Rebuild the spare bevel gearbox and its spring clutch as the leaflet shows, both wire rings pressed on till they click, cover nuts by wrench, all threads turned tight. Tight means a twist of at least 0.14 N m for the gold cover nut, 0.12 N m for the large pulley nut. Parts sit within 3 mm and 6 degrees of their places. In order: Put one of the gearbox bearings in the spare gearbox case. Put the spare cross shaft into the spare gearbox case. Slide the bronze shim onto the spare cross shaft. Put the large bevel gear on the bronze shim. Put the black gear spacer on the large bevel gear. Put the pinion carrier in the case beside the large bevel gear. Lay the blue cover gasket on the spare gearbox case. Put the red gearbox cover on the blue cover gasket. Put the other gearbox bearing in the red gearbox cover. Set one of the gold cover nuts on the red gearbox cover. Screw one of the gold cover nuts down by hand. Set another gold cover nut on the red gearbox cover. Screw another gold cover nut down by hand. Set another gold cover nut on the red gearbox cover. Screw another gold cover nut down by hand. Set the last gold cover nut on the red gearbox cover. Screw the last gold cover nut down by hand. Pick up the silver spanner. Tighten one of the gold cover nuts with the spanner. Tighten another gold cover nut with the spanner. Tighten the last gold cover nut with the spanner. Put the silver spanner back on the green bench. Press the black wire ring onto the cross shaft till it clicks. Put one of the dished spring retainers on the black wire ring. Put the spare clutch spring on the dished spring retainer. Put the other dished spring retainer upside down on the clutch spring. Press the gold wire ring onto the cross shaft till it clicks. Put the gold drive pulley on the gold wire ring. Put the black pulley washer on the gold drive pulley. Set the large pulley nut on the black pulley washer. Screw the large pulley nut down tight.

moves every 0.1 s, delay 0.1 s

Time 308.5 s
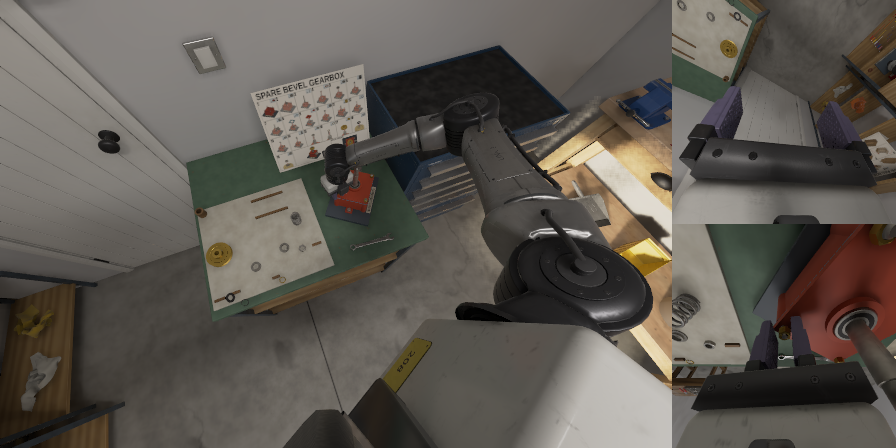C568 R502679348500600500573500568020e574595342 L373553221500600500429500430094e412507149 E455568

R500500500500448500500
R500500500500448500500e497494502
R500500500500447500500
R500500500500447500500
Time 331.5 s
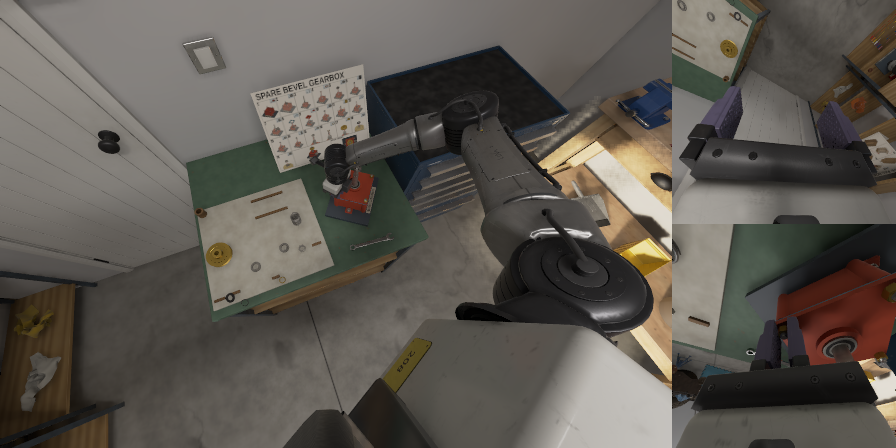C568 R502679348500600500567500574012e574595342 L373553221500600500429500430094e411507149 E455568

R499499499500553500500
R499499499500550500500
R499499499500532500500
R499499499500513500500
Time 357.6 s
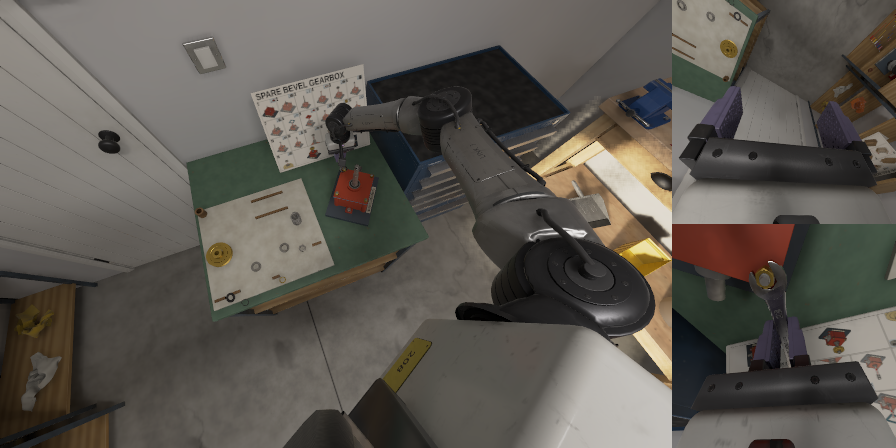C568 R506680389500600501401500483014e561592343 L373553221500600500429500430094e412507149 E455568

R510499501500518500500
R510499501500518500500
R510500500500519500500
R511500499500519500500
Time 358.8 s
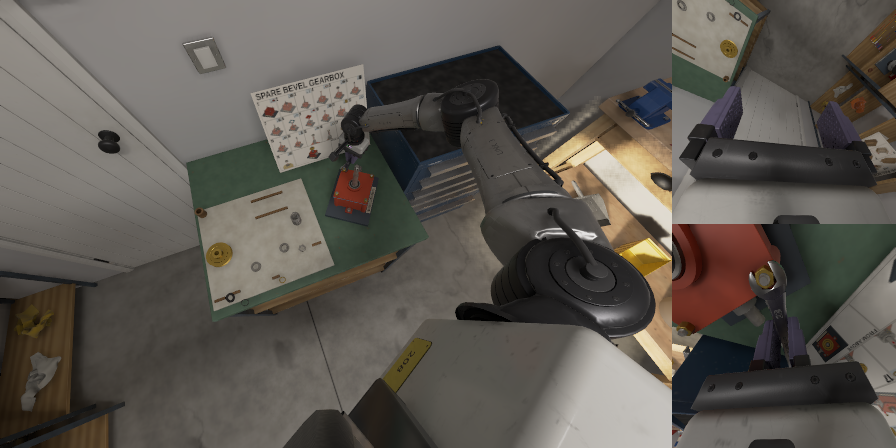C568 R518680386500600501421500562014e573589344 L373553221500600500429500430094e411507149 E455568

R508499493499519500500
R507499493499519500500
R506499492500519500500
R506499492500519500500e508494500
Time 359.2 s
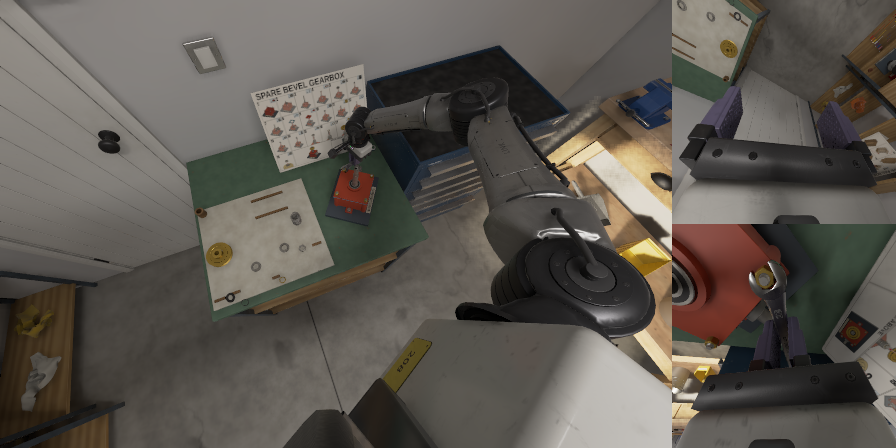C568 R521679383501600501441500581014e577588343 L373553221500600500429500430094e412507149 E455568

R505499491500519500500
R505499491500518500500
R503500494499512500500
hold
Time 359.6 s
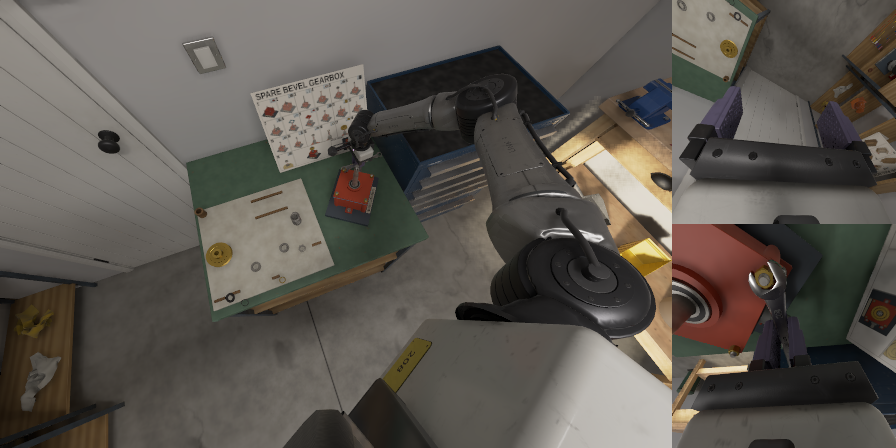C568 R523679380502600501463500593014e579586343 L373553221500600500429500430094e412507149 E455568

hold
R499500501500498500500
R499499502500495500500
hold
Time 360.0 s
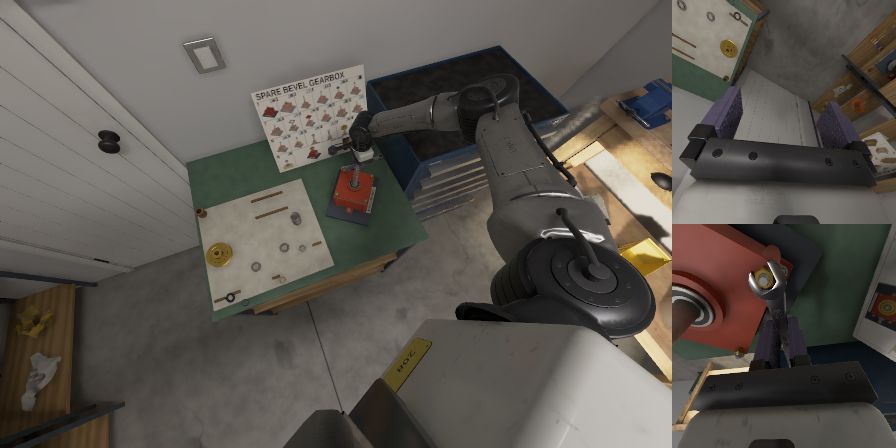C568 R523679380501600501462500593014e579587343 L373553221500600500429500430094e412507149 E455568

R500500501
hold
hold
R500487500
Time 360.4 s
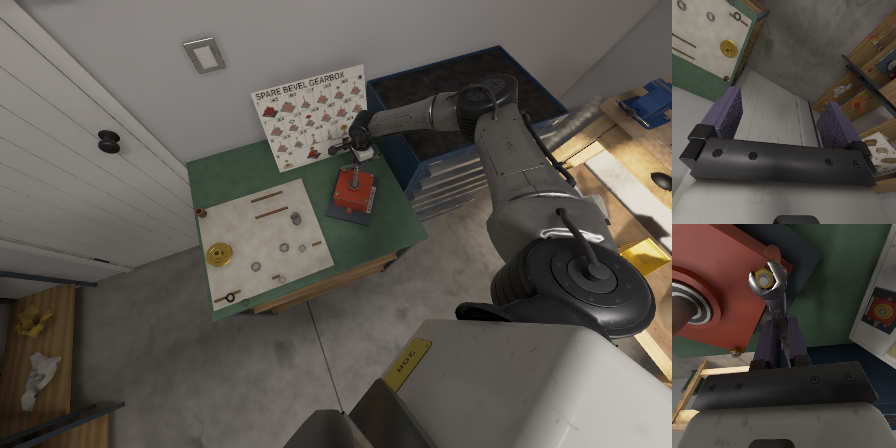C568 R523679380501600501460500592014e579587343 L373553221500600500429500430094e412507149 E455568

R500475500
R501465501
R500462501
R499465500
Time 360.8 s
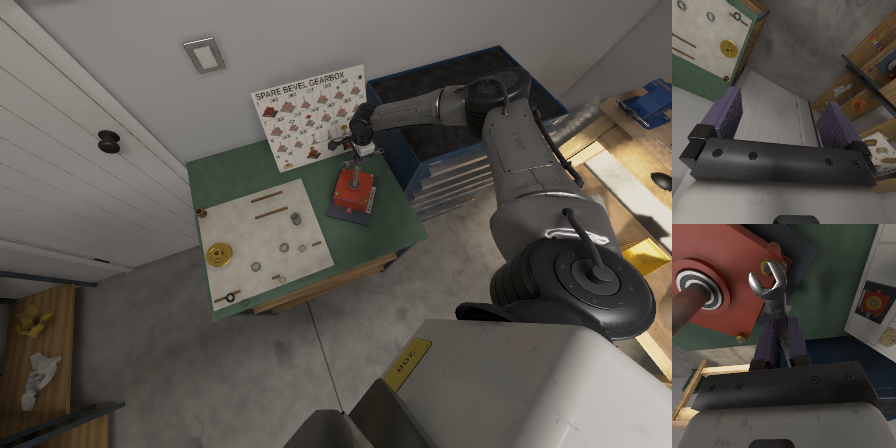C568 R523669380501600501460500592014e584581343 L373553221500600500429500430094e411507149 E455568

R500474500
R500486499
R500495500
hold
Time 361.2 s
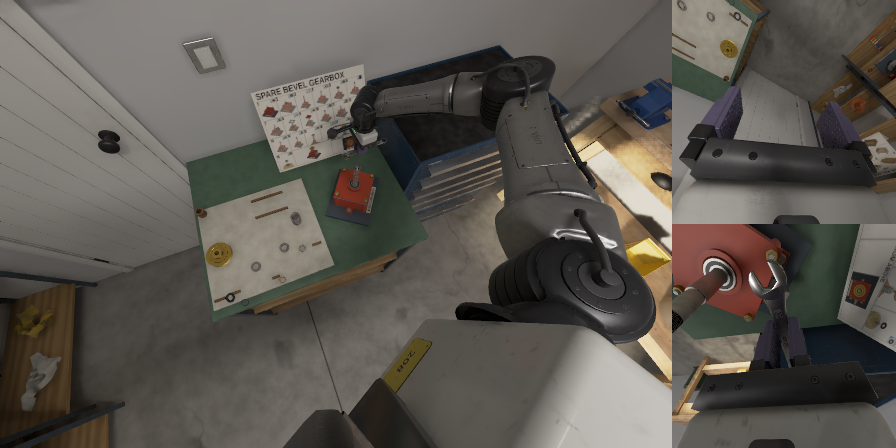C568 R523659380501600501460500592014e586578343 L373553221500600500429500430094e412507149 E455568

hold
hold
Re504507498
Re507514496
Re506517496
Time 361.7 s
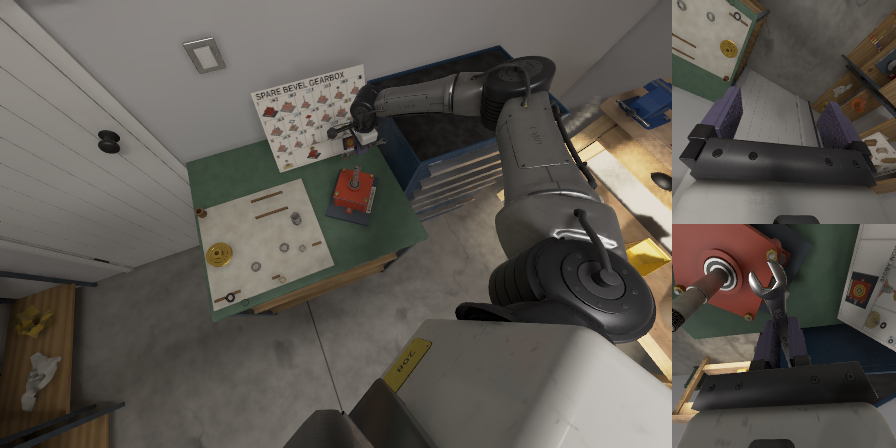C568 R523660380501600501460500592014e587581343 L373553221500600500429500430094e412507149 E455568

Re505516496
Re504517496
Re505517495
Re504517495
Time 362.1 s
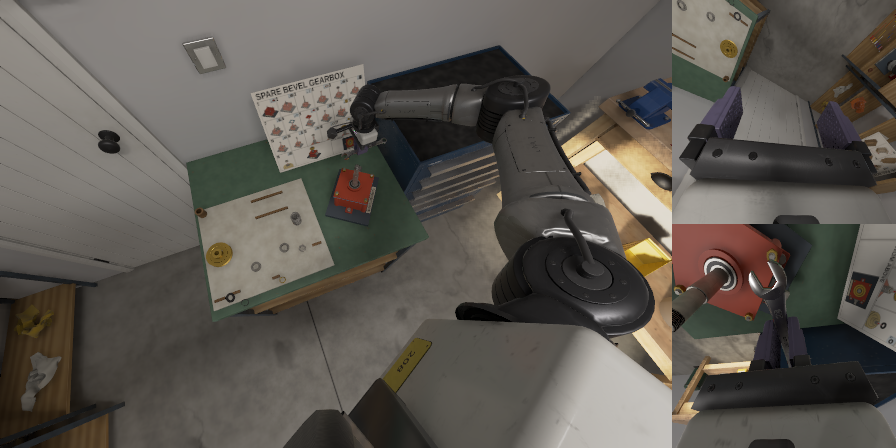C568 R523660380502600501460500592014e589588341 L373553221500600500429500430094e412507149 E455568

Re503517495
Re503518494
Re502518494
Re501518494
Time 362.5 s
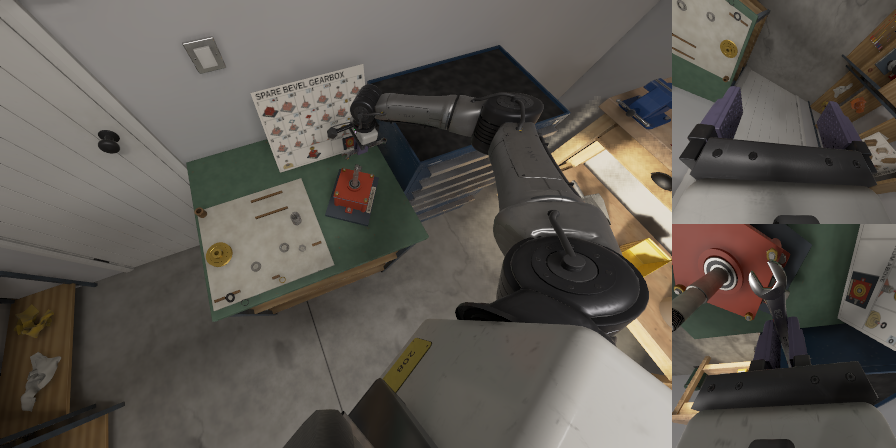C568 R523659380501600501460500592014e590595339 L373553221500600500429500430094e412507149 E455568

Re500519493
Re500519493
Re499520492
Re499517493
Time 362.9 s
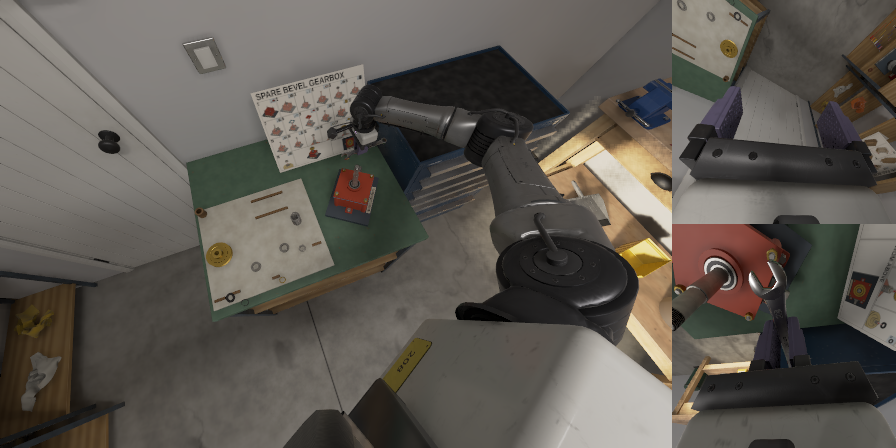C568 R523660380501600501460500592014e590603336 L373553221500600500429500430094e412508149 E455568

hold
hold
hold
R505501495499507500500
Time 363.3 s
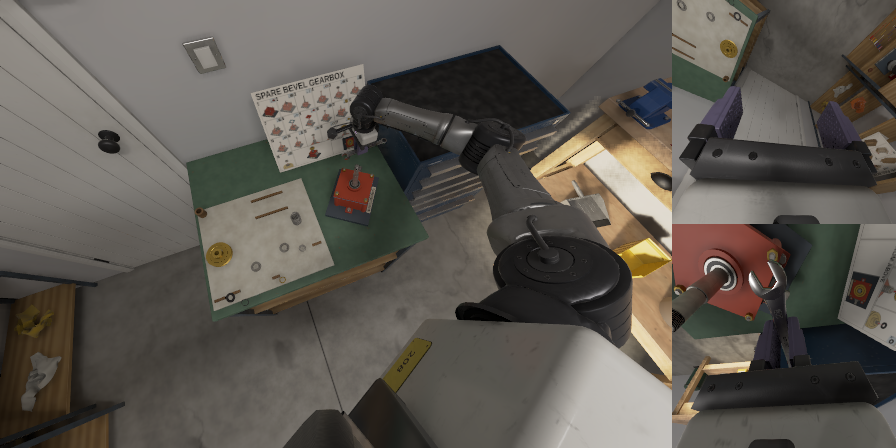C568 R523660380501600501460500592014e590605335 L373553221500600500429500430094e412507149 E455568

R511503490497514500500
R518504484495521500500
R521505481494526499500
R522506479494529499500
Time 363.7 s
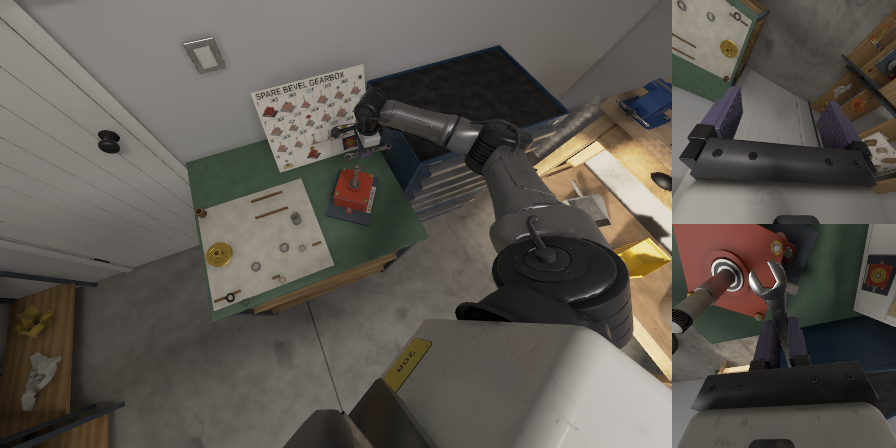C568 R528661376501600496482504598014e597604333 L373553221500600500429500430094e412507149 E455568

R522507479494529500500
R522508479494528501500
R522509479494528501500
R521510480494529501500
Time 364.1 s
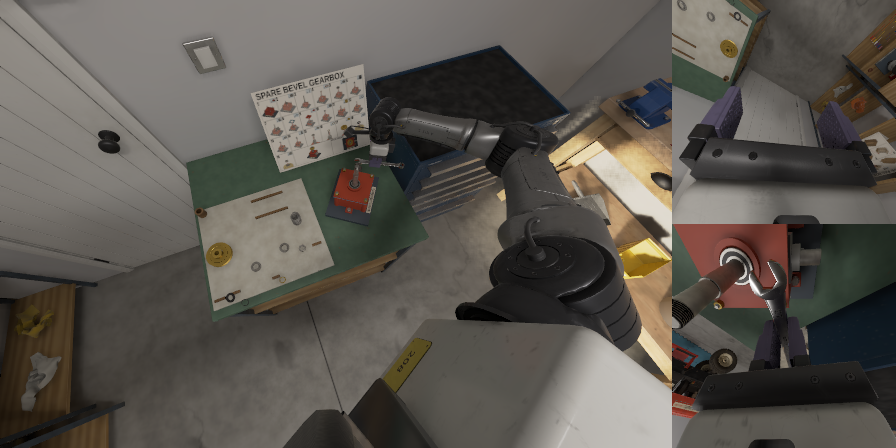C568 R537664367497599488523513596014e607601329 L373553221500600500429500430094e412507149 E455568

R520511480495529502500
R519513482495526502500
R516515485496522502500
R510517491497514501500
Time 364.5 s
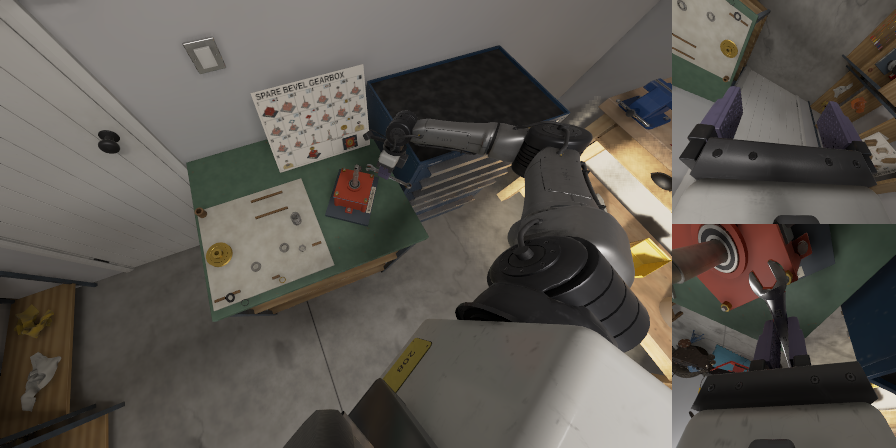C568 R546669359489598483558520579014e616596325 L373553221500600500429500430094e412507149 E455568

R504518495498506501500
R501512498
R500505500
R501500501501500499500
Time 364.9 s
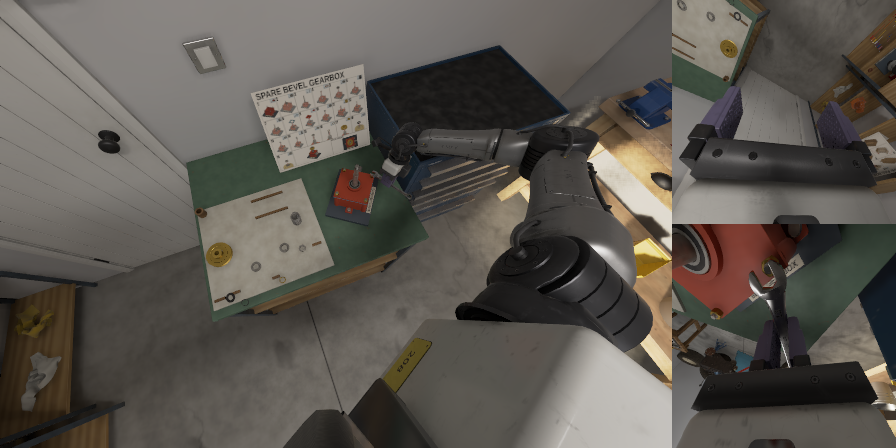C568 R547675356486597481565523573014e617598324 L373553221500600500429500430094e412507149 E455568

hold
R500499500500500500500
hold
hold
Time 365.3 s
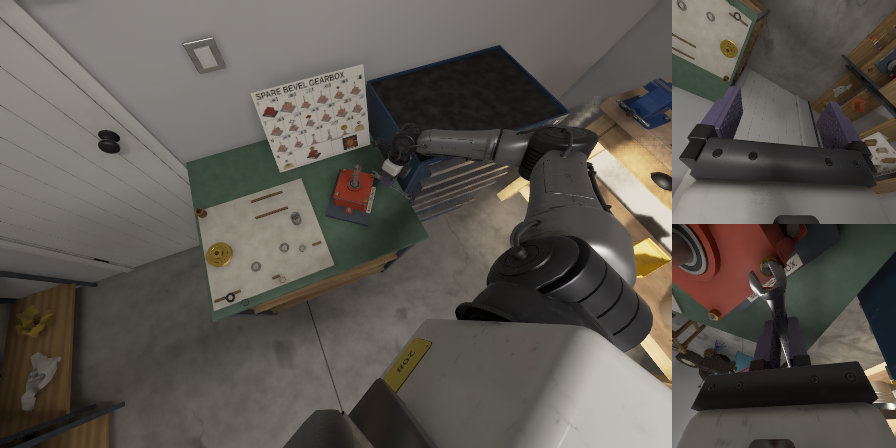C568 R547675357487597482565522573014e617598324 L373553221500600500429500430094e412507149 E455568

hold
R500502502500498500500
R500504503500497500500
R500505502
